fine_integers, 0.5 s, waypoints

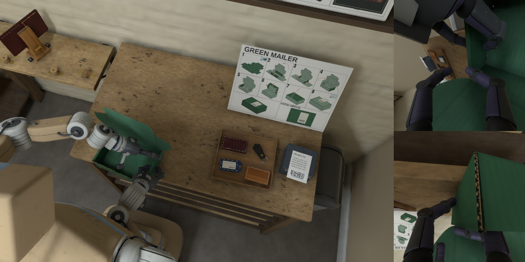R 358 -105 889, 68 2 -73, -5 100 -2, 7, tips 0 -13 145, 0 10 145. L 385 -113 956, 12 -74 -66, 21 67 -71, 25, tips 0 20 145, 0 -22 147. Base. Camera 69 -373 2073, 38 12 -92, 29 -96 0
35757,-10451,88926,-637,23902,42,667,0,-1317,14477,0,1009,14461,38509,-11348,95610,2092,26904,-11804,2496,0,1981,14497,0,-2175,14659,0,0,0

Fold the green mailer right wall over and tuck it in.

35847,-10490,88779,-646,23905,63,0,0,490,13647,0,-1244,13328,38221,-10175,97224,1948,27015,-11737,4720,0,4189,14897,0,-2151,14660,-1,3,4
